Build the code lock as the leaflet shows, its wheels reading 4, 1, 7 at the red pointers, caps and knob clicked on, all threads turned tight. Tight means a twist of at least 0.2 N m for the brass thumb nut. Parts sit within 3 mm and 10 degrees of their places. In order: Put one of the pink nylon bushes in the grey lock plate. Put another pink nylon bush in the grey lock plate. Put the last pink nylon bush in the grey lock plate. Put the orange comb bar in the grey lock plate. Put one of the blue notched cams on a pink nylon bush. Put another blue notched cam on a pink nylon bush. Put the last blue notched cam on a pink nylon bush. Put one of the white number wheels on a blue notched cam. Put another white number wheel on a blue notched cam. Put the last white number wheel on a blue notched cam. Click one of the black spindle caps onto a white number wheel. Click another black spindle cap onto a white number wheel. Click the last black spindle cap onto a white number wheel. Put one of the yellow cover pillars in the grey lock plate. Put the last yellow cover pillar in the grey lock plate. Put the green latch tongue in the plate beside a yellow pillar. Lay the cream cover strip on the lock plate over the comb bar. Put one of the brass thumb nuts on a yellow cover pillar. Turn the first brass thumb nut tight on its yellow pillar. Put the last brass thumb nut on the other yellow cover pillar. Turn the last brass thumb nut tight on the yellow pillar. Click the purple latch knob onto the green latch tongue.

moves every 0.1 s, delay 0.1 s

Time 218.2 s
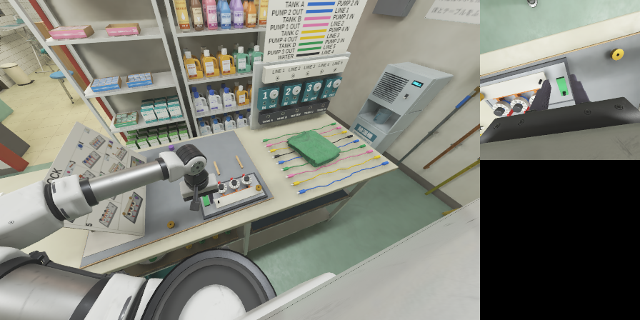C546 R465635323500600500407500463038e405555258

R458500483499477500500
R458501483499477501500
R459505483500476501500
R461511484500478500500
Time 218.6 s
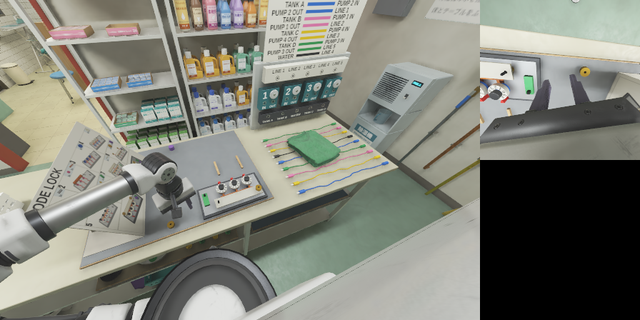C546 R447635316500600500425500434038e405554239

R473519488500485500500
R486523494500492500500
R495517498
hold
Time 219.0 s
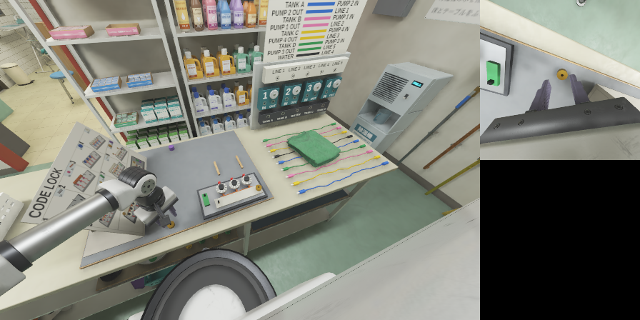C546 R435642311501600500443500418038e406557229

R500501500500500501500
hold
R500500500
R500501500
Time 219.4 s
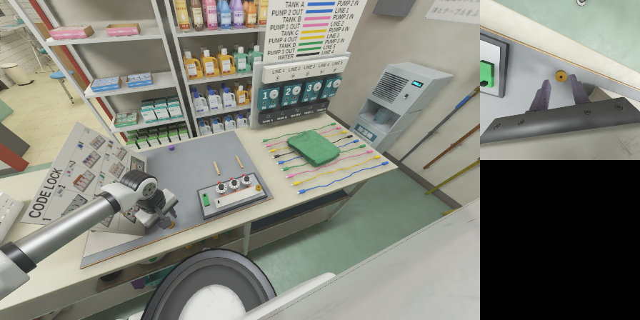C546 R435644311500600500443500418038e406558230

R499506500500499500500
R498512500500498500500
R498514500500498500500
R499514500
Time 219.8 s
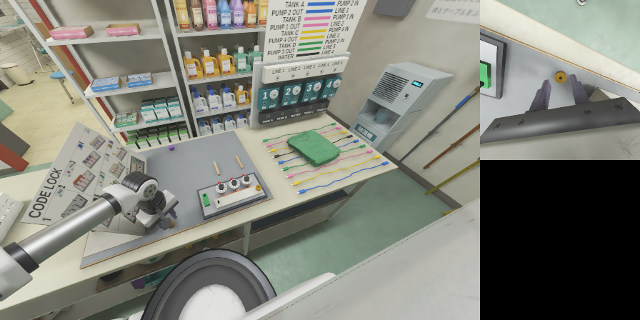C546 R434646311500600500444500417038e406559230

R500512500
R500511500
hold
R500502500
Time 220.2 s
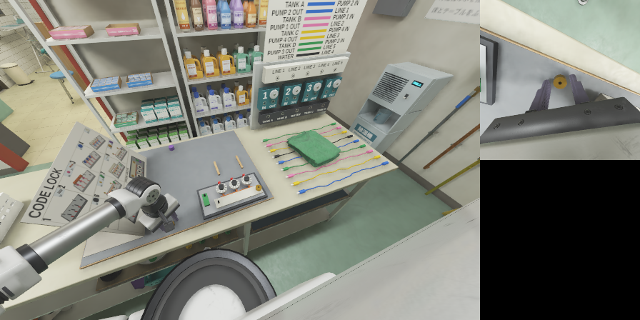C546 R434652311500600500445500416038e405562231

hold
R500500499500500500477
hold
hold
hold
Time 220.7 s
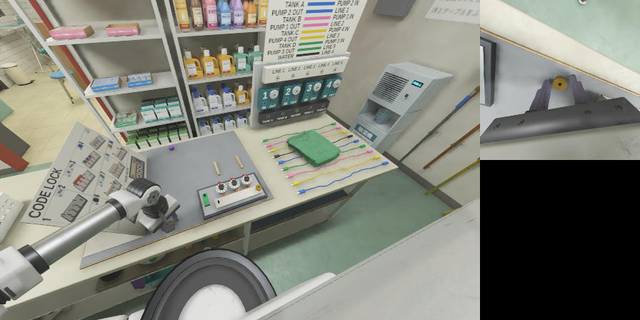C546 R434652311500600500445500416037e405563231

hold
hold
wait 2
R500485501
R502469502
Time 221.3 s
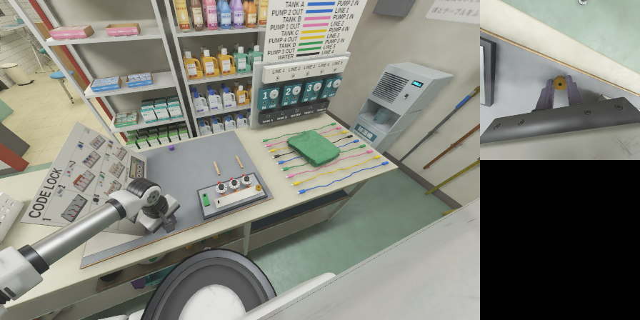C546 R434652311500600500445500416023e405563231

R513462506
R526465511
R538475516
R545485519
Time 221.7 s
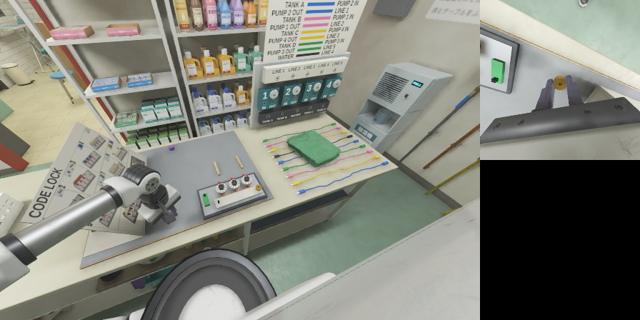C546 R440638313500600500445500416023e406555233

R549493521500501500500
R549498521
R550500521
R549501521500501499500
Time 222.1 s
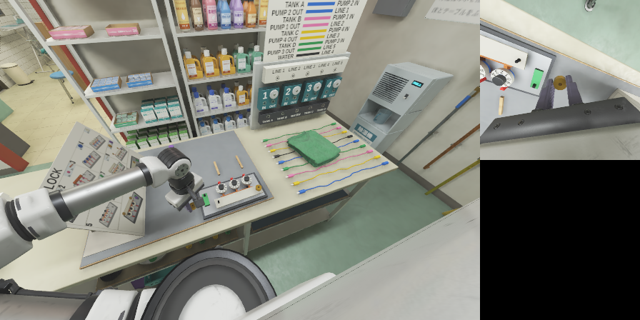C546 R460634321499600500444500417023e406552253

R541502518
R532504514
R518502507
R506501502
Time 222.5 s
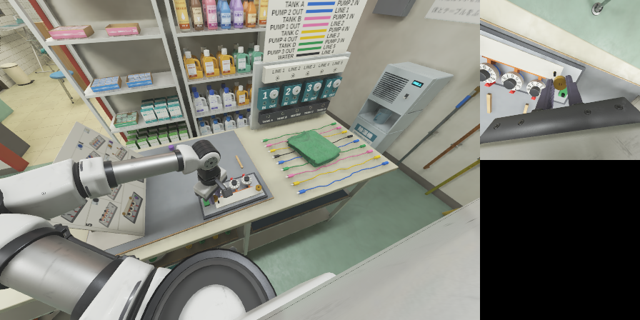C546 R477635329500600500444500417023e410552274

hold
hold
R499504500
R499509501
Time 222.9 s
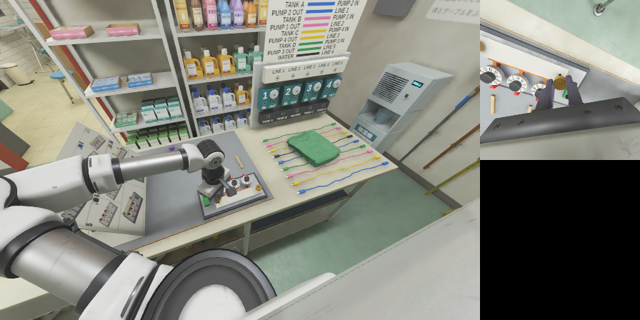C546 R479636329500600500444500417023e410553276

R499509501500500499500
R500507500
R500505500
R500505500
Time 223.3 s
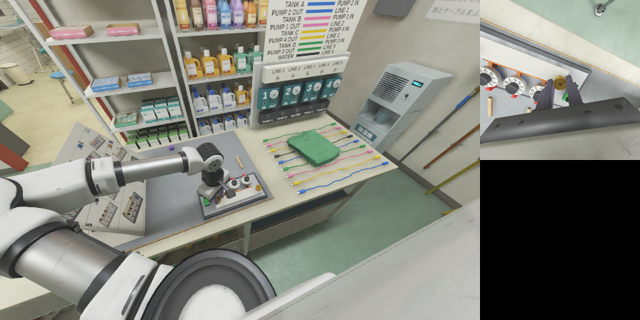C546 R479639329501600500444500417023e410555276

R500507500
R500509500
R500506500
hold
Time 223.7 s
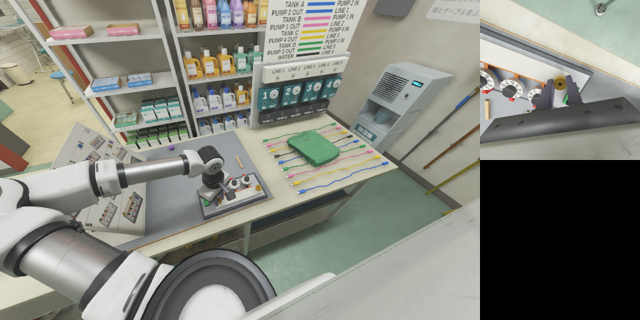C546 R479642329501600500444500417023e410556277

hold
R500502500500513500500
R500502500500528500500
R500502500500542500500
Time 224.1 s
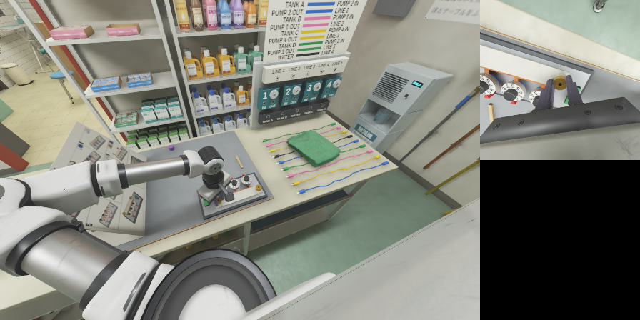C546 R479642330501600500434500425023e410556278

R500502500500551500500
R500502500501556499500
R500502500501557499500
R500502500501557499500
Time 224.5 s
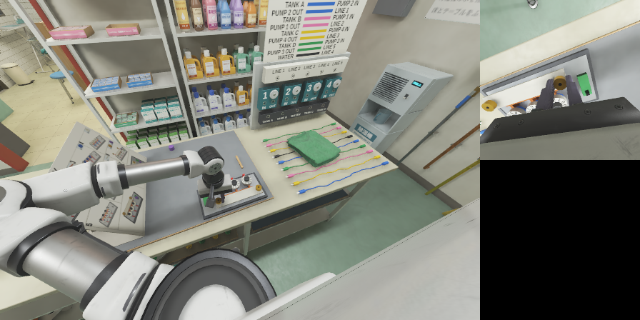C546 R478642329501600500401501489023e409558278

R501502500500556500500
R501502500500548500500
R501502500500536499510
R501502500500521499500
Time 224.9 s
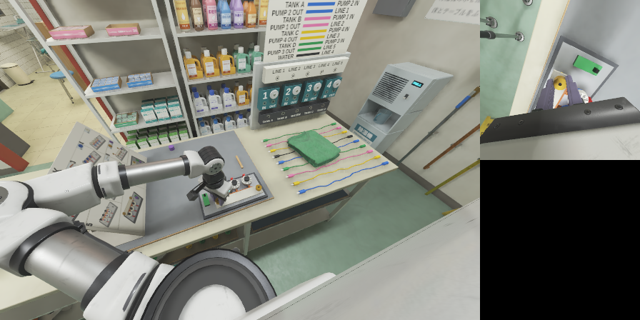C546 R478642329500600499419500558023e409558278

hold
hold
hold
hold
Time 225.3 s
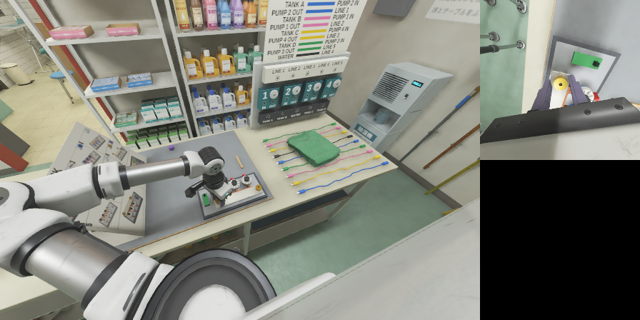C546 R479643329501600499426501567033e409559278

R500499500500499500500
R500499500501494501500
R499500500501488501500
R499500500501479501500e499501499
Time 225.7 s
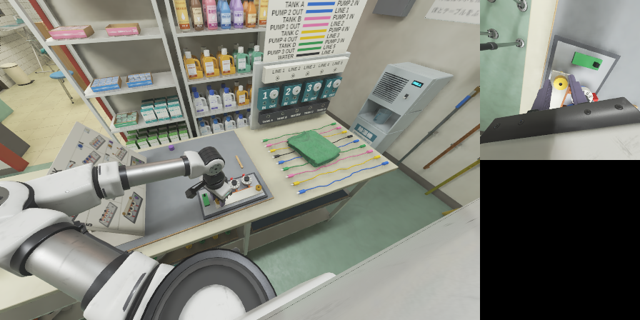C546 R479642329500600500422500563033e409559278

R500500500500470500500
R500500500500459500500
R500500500500449500500
R500500500500445500500
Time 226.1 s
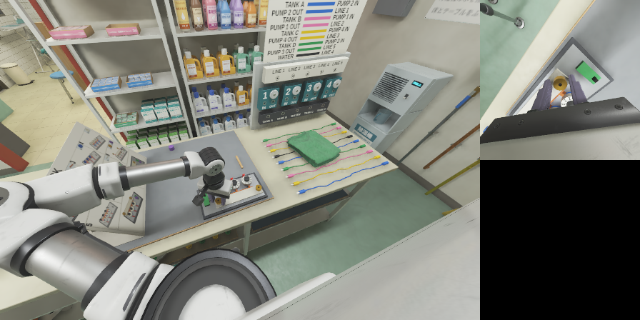C546 R478643329500600500402499518033e409559278

R500500500500444500500
R500500500500444500500
R500500500500444500500
R500500500500444500500
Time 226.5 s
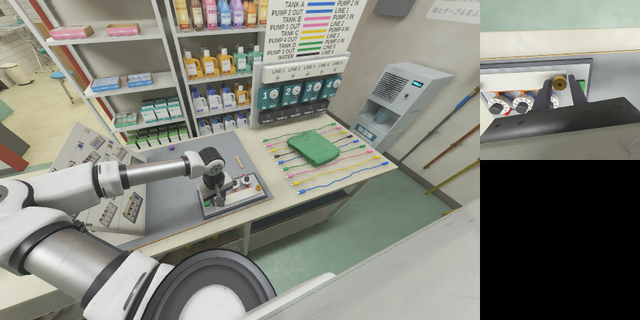C546 R478643329500600500420500440033e409558278

R500500500501444500500e500502500
R500500500501444500500
R500500500500444500500
R500500500500444500500
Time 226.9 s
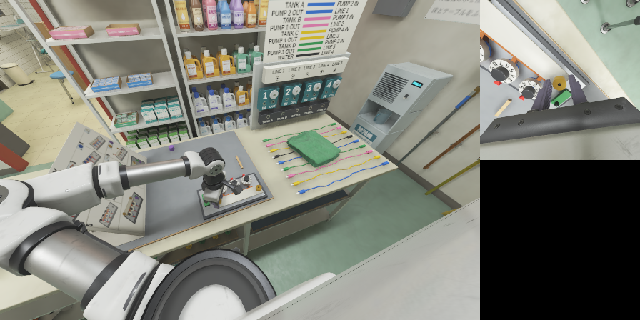C546 R478643329499600500489500401033e409558278

R500500500500444500500
R500500500500444500500
R500500500501444500500
R500500500501444500500
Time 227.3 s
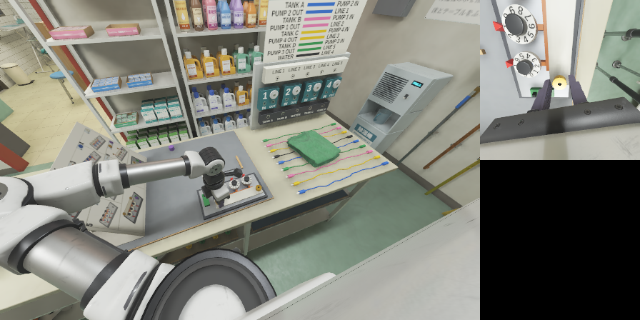C546 R478643329500600500565500424033e410557278

R500500500500444500500
R500500500500444500500
R500500500500444500500
R500500500500444500500
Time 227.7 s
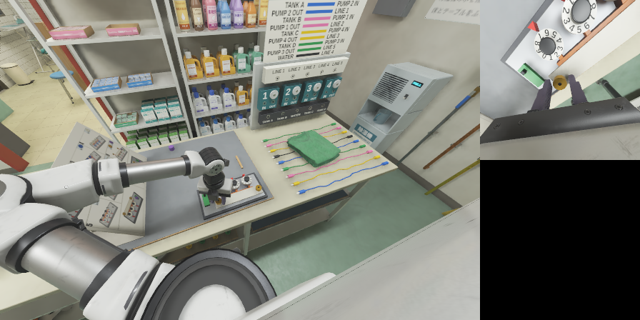C546 R478643329499600500600501496033e410555278

R500500500500444500500
R500500500500444500500
R500500500501444500500
R500500500501444501500
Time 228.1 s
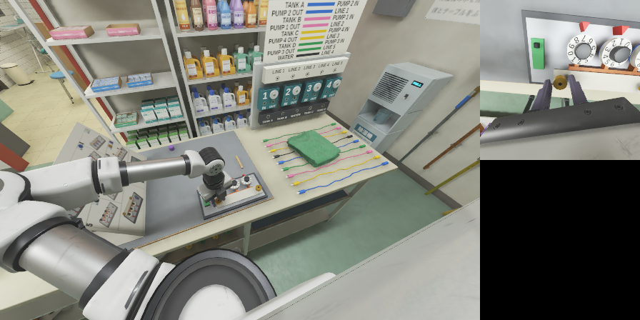C546 R478643329500600500571500570033e411554278

R500500500500446500500
R500500500500454500500e500501500
R500500500500464500500
R500500500500480500500
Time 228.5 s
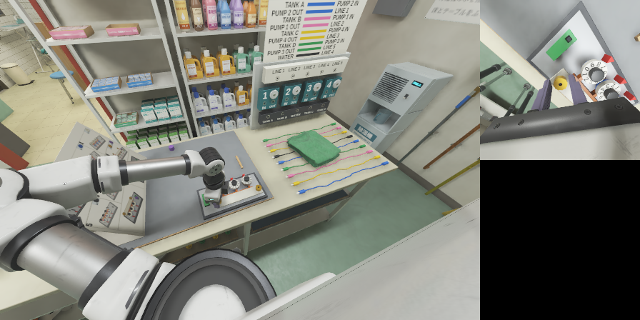C546 R478643329499600500507500600033e411552279

R500500500500493500500
hold
R500500500500500500482
hold
hold
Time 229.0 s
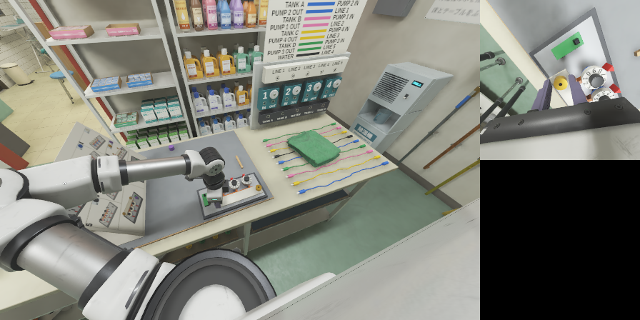C546 R478643329499600500495500600033e411552279

hold
hold
hold
hold
R501500499500500500490
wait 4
R500500499500513500500
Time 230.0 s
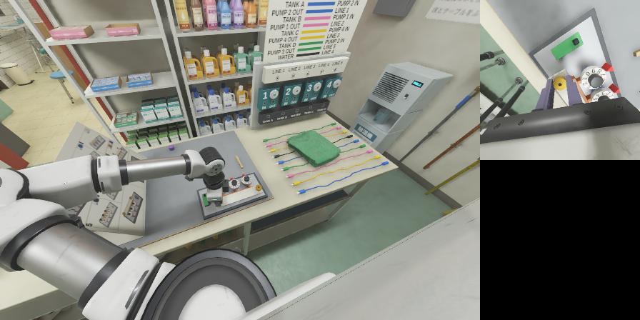C546 R478642330499600501495499600023e411552279

R500500499500527500500
R501500499500540500500
R501500499499548500500
R501500499499553500500
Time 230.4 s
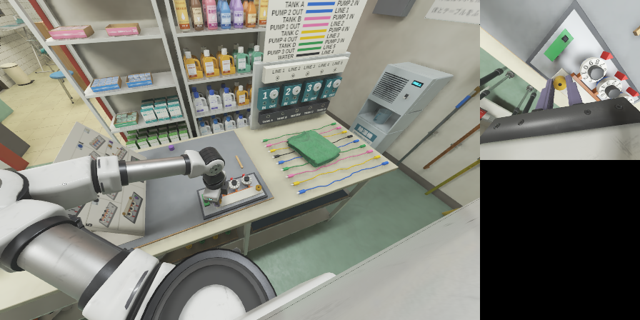C546 R478642330499600501528500596023e411553278

R500500499499554500500
R500500499499554500500
R500500499499554500500
R500500499499554500500
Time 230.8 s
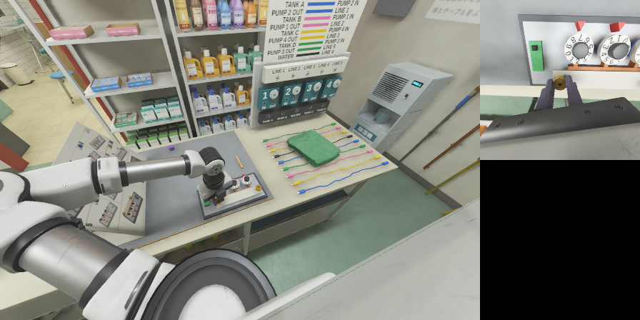C546 R478642330500600501587500549023e411554278

R500500499499553500500
R500500499499553500500
R500500499499553500500
R500500499499553501500
